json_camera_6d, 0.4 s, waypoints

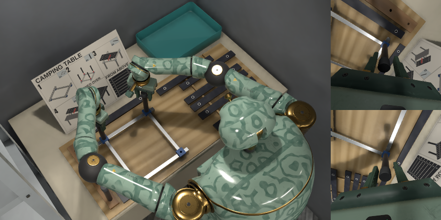R -89 -58 1637, 3 50 86, -95 -25 18, 42. L -271 61 1578, 3 51 86, -82 -48 31, 42. Base. Camera 1557, -3 -50 -86
{"right": {"position": [-0.089, -0.058, 1.637], "rotation": [-0.307, 0.827, -0.470, -0.951, -0.250, 0.182], "gripper": 0.042}, "left": {"position": [-0.271, 0.061, 1.578], "rotation": [-0.571, 0.716, -0.402, -0.821, -0.481, 0.307], "gripper": 0.042}, "base": [0.000, 0.000, 0.000]}

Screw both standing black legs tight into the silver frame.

{"right": {"position": [-0.089, -0.058, 1.638], "rotation": [-0.203, 0.850, -0.486, -0.978, -0.158, 0.132], "gripper": 0.018}, "left": {"position": [-0.270, 0.061, 1.578], "rotation": [-0.479, 0.763, -0.434, -0.877, -0.402, 0.263], "gripper": 0.018}, "base": [0.000, 0.000, 0.000]}
